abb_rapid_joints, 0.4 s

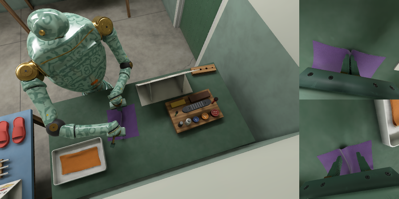R joints 77 21 -92 73 104 -93 -60, 529 -123 864, -2 -1 -100, -63 -78 2, 44. L joints 31 6 -54 97 72 -132 76, 378 14 816, 3 -2 -100, 49 87 0, 2. Torso joints 362. Base. Camera 833 -129 2000, -28 27 -92, 71 71 0
T_ROB_R: MoveAbsJ [77.4,21.3,-91.9,72.6,104.1,-92.9,-60.1], vmax, fine, tool0;
T_ROB_R: g_MoveTo 44.4;
T_ROB_L: MoveAbsJ [31.4,5.9,-53.6,97.0,72.4,-132.4,76.1], vmax, fine, tool0;
T_ROB_L: g_MoveTo 2.1;
Set_torso [361.5];
Set_base [0.0,0.0,0.0];

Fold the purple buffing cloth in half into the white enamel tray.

T_ROB_R: MoveAbsJ [77.6,20.0,-91.6,71.2,103.8,-93.0,-61.2], vmax, fine, tool0;
T_ROB_L: MoveAbsJ [31.5,5.8,-53.6,96.6,72.4,-132.3,76.0], vmax, fine, tool0;
T_ROB_L: g_MoveTo 0.6;
